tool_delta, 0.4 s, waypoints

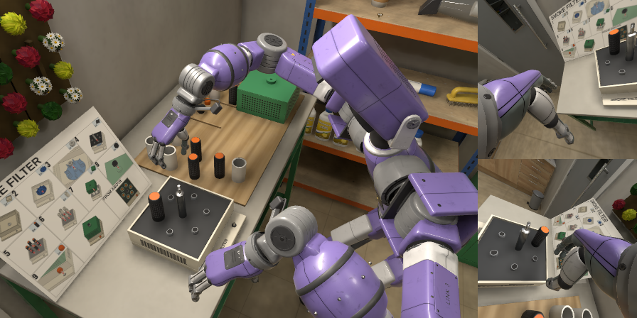R -158 697 677, -1 100 0, -75 0 -66, 56, tips 15 11 124, 24 82 125, 6 82 125, -10 41 65. L -3 679 314, 0 100 0, 99 0 12, 96, tips 15 12 123, 21 -106 124, 4 -106 125, -13 -107 122. Base. Camera 882, 3 72 70, 100 -4 0

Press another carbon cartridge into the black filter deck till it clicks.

R415371544500500508500t500500500i500500500m500500500r500499501 L500500500 B500500500
